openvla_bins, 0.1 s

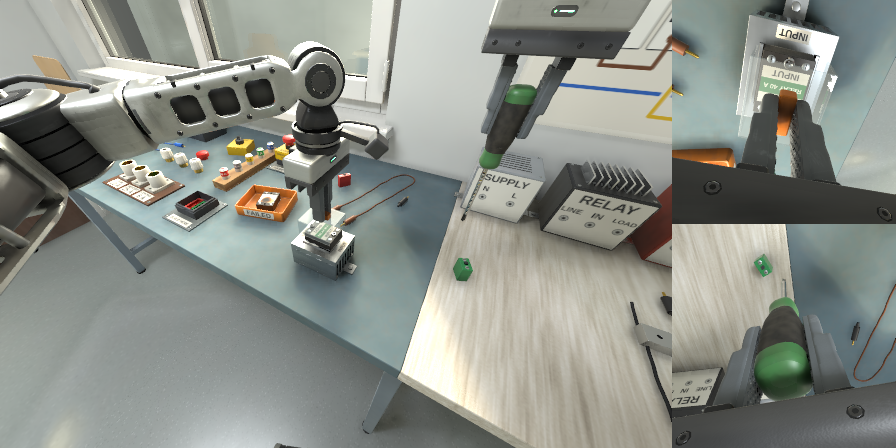R 213 -124 302, 0 74 67, -91 -27 30, 29. L -25 -22 428, 0 74 67, -49 58 -65, 11. Base. Head 6 42. Camera 398, 0 -74 -67

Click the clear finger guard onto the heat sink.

128 128 128 128 128 128 44 128 130 130 128 128 128 0 128 128 128 128 128
